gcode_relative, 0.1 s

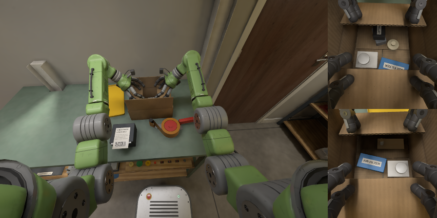R 630 32 1009, -6 64 -77, 100 9 0, 85, tips 19 -50 147, 18 50 146, -18 51 147, -18 -51 147. L 622 137 1009, 5 -64 -77, -100 -9 0, 85, tips 19 50 147, 18 -50 147, -18 -51 147, -18 51 147. Base. Head 0 52. Camera 109 1 1513, 61 0 -79, 0 -100 0

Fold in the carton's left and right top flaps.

T1 G91 G1 X-0.5 Y0.4 Z-9.8 A0.0 B0.0 C0.0 S85.2
T1 M100 (ring) 0.0 0.8 -1.4
T2 G91 G1 X0.5 Y-0.7 Z-9.4 A0.0 B0.0 C0.0 S85.0
